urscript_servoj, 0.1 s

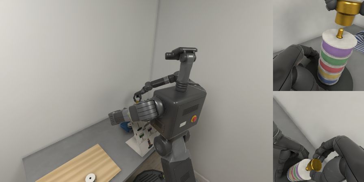R joints 96 32 -117 90 70 -34 41, 550 -95 181, 0 0 -100, 84 54 0, 23, tips 15 27 124, 24 65 126, 6 65 125, -11 43 56, -22 42 51. L joints 53 13 -87 58 57 -10 58, 555 -73 27, -5 -67 -74, -99 15 -7, 89, tips 17 6 125, 24 -99 126, 6 -98 125, -10 -40 66, -22 -39 59. Torso joints 396. Base. Camera -401 576 828, 75 -52 -41, -54 -84 6
servoj([1.6722, 0.5631, -2.0421, 1.5784, 1.2175, -0.5921, 0.7086]) # right
rq_move(193) # right
set_thumb([0.015, 0.027, 0.124]) # right
set_index([0.024, 0.065, 0.126]) # right
set_middle([0.006, 0.065, 0.125]) # right
set_ring([-0.011, 0.043, 0.056]) # right
set_little([-0.022, 0.042, 0.051]) # right
servoj([0.9214, 0.2346, -1.5114, 1.0042, 0.9907, -0.1711, 1.0050]) # left
rq_move(18) # left
set_thumb([0.017, 0.006, 0.125]) # left
set_index([0.024, -0.099, 0.126]) # left
set_middle([0.006, -0.098, 0.125]) # left
set_ring([-0.010, -0.040, 0.066]) # left
set_little([-0.022, -0.039, 0.059]) # left
set_torso([0.396])
set_base([0.000, 0.000, 0.0000])

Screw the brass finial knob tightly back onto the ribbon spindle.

servoj([1.6719, 0.5659, -2.0425, 1.5761, 1.2227, -0.5902, 0.7008]) # right
rq_move(232) # right
set_thumb([0.017, 0.042, 0.121]) # right
set_index([0.023, 0.056, 0.123]) # right
set_middle([0.006, 0.058, 0.123]) # right
servoj([0.9123, 0.2308, -1.5045, 0.9974, 0.9765, -0.1679, 1.0046]) # left
rq_move(23) # left
set_thumb([0.013, 0.004, 0.125]) # left
set_index([0.024, -0.099, 0.125]) # left
set_little([-0.021, -0.040, 0.059]) # left
set_base([0.000, 0.000, -0.0002])
